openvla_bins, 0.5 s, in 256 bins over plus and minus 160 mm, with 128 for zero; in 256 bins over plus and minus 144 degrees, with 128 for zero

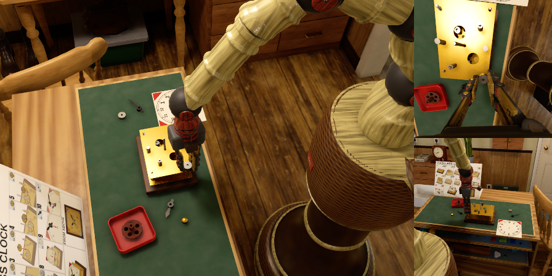R -58 75 1299, -2 57 82, 93 -29 23, 23. Base. Camera 1220, 3 -57 -82

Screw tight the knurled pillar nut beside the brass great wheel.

128 128 129 127 160 175 26 128 128 128
